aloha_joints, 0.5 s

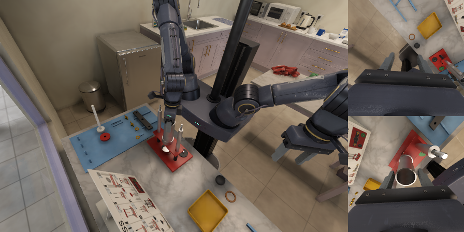R joints -33 37 8 108 -25 52 108, 358 21 231, 0 0 -100, -76 -65 0, 64. L joints -56 -38 -53 107 -50 99 43, 253 441 365, 0 0 -100, 65 -76 0, 63. Torso joints 589. Base. Camera 713 362 762, -53 -48 -70, -73 67 9
[-0.984, -0.671, -0.931, 1.873, -0.880, 1.720, 0.758, 0.57, -0.582, 0.640, 0.132, 1.882, -0.443, 0.909, 1.890, 0.58, 0.589, 0.000, 0.000, 0.000]

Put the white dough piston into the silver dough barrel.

[-0.984, -0.671, -0.932, 1.875, -0.880, 1.719, 0.759, 0.57, -0.563, 0.595, 0.170, 1.859, -0.430, 0.974, 1.877, 0.31, 0.590, 0.000, 0.000, 0.000]
